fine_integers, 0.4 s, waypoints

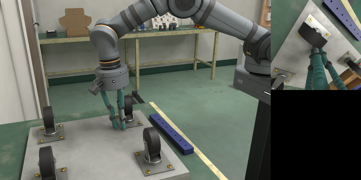R 609 -40 827, -10 2 -100, -99 12 10, 20. Base. Camera 754 651 1215, -26 -90 -36, -96 29 -2
60928,-3980,82656,20412,-23039,-1190,1956,0,0,0

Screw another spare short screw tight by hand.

60975,-3562,82630,24649,-18192,-954,1902,1,-10,-4
